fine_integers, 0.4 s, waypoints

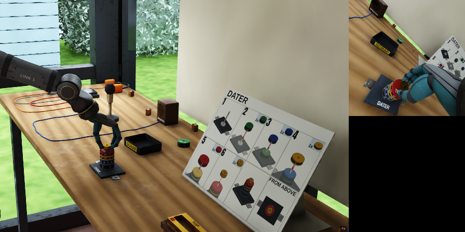R 442 -272 885, -1 -1 -100, 88 -48 -1, 18, tips 13 25 104, 20 56 105, 5 56 105. Base. Camera -382 -1380 1459, 67 67 -33, 71 -70 4
44216,-27169,88465,-26978,-16041,239,1840,1301,2503,10396,2019,5612,10493,468,5594,10485,0,0,0

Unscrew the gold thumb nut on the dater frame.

44408,-27067,88449,-17062,-26383,101,345,1356,3512,10067,1912,4922,10315,476,4971,10266,-5,6,0
